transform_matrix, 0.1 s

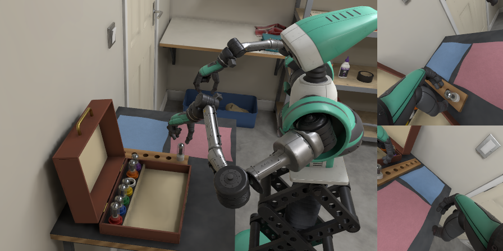R 427 -252 180, -1 0 -100, 99 14 -1, 36, tips 15 21 124, 24 72 125, 6 72 125, -10 40 66, -22 39 60. L 471 38 120, 0 0 -100, -90 43 0, 37, tips 14 -21 124, 23 -72 125, 6 -72 125, -10 -40 66, -21 -39 60. Base. Camera 273 1226 931, 12 -84 -53, -98 -19 6
right matrix: -0.139 0.990 -0.006 0.427 0.990 0.139 -0.002 -0.252 -0.001 -0.006 -1.000 0.180; gripper: 0.036; thumb: 0.015 0.021 0.124; index: 0.024 0.072 0.125; middle: 0.006 0.072 0.125; ring: -0.010 0.040 0.066; little: -0.022 0.039 0.060
left matrix: -0.434 -0.901 -0.001 0.471 -0.901 0.434 -0.002 0.038 0.003 0.000 -1.000 0.120; gripper: 0.037; thumb: 0.014 -0.021 0.124; index: 0.023 -0.072 0.125; middle: 0.006 -0.072 0.125; ring: -0.010 -0.040 0.066; little: -0.021 -0.039 0.060
base: 0.000 0.000 0.000

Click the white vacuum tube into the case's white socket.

right gripper: 0.037; index: 0.024 0.073 0.125; middle: 0.006 0.073 0.125; little: -0.021 0.039 0.059
left matrix: -0.433 -0.901 -0.002 0.470 -0.901 0.433 -0.005 0.035 0.005 0.000 -1.000 0.119; thumb: 0.015 -0.020 0.124
